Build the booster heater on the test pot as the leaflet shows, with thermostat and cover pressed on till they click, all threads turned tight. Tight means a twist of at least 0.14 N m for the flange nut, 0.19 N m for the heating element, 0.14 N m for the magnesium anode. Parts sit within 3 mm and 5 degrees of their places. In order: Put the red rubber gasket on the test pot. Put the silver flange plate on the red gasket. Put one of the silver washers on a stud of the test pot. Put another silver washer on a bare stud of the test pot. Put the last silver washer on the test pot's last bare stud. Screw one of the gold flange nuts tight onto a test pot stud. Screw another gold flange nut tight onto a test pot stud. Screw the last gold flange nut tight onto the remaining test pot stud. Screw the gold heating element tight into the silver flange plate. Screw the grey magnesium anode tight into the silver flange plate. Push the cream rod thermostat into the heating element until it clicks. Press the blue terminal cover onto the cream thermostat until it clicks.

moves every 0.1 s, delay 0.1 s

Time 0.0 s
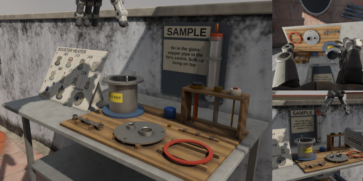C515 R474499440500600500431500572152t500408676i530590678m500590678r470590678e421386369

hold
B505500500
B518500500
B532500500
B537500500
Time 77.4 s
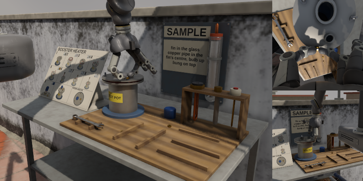C515 R490553490507599512592488538005t500484658i530612667m500513661r470611668e441412431

R500501499502553506500i500494504r500494504
R500501499502553506500t500523484i500493504r500497502
R500501499502553506500e478510515
R500501499502553506500
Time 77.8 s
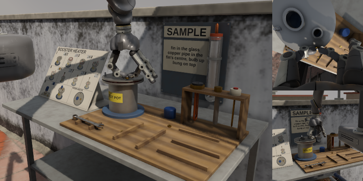C515 R490553490506599510591499458005t500484659i530603673m500512660r470606671e432415437

R500502499502553505500t500523483i500497501r500499500
R499502499502553505500
R499502499502553505500i500497501r500498501
R499502499502553504500t500523482i500496502m500467474r500495502
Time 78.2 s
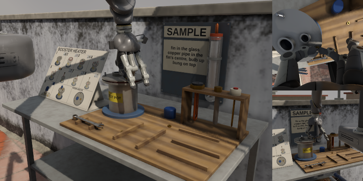C515 R490553490505599509530507405005t500484659i530599675m500512660r470605672e422421443

R499502499502553504500
R499502500503553505500i500497501r500495502
R499502500503553505500r500494503
R499502500502553504500
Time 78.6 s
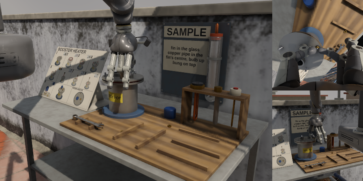C515 R490553490505599509450510414005t500484659i530594676m500512660r470599674e413428448

R499502500502553504500
R499502500502550504500
R499502500502531503500
hold
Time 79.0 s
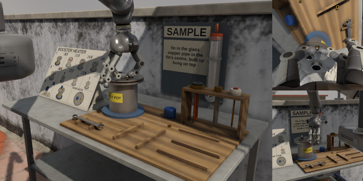C515 R490553490506600508404508473005t500484659i530594676m500512660r470595676e405436452

R500502499500501501500
hold
hold
R500500500500500500500
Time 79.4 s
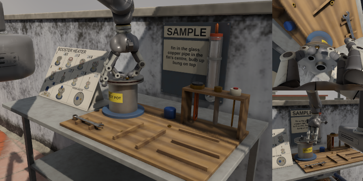C515 R490553490506600508403507477004t500484659i530594676m500512660r470595676e406436452

hold
hold
hold
R500501500500498500500t500520485m500471479
R499502499500493500500t500509494m500486492
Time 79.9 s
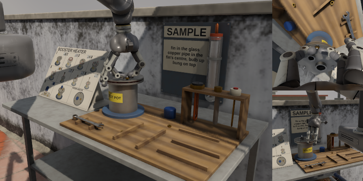C515 R490553490506600508403508476004t500484659i530594676m500512660r470595676e405436452

R500502499499475499500t500499500m500500501
R500502499497456497500t500498500m500502500
R500502499497447496500t500497500m500504500
R500501499497445496500t500495500m500505500
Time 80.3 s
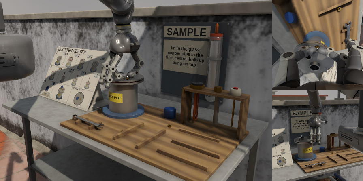C515 R490553490506600508425509435007t500483659i530594676m500513660r470595676e412429449

R500500499497446496500
R501500499497447495500t500497500
R502500499498446495500t500500499i500511494r500511494
R501500500498446496500
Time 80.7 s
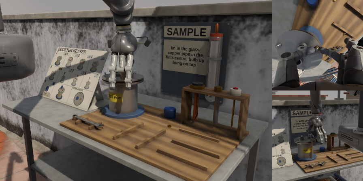C515 R490553489506599508499508400015t500479659i530595676m500517661r470595676e421422444

R501499500498447495500t500501500i500516491r500516491
R501499500498447495500t500502500i500517490r500515490
R500500500497447495500i500515490r500515490
R501500501498447494500i500510492m500499500r500511492
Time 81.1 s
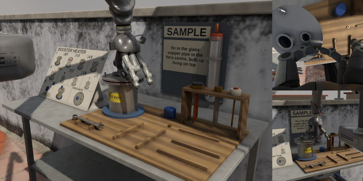C515 R490553489506599510573502432014t500480658i530616664m500517661r470614665e431416438

R500500501498447494500i500505495r500507494
R500499500498447494500i500505496r500503497
R500499500498447494500r500503497
R500500500497447493500
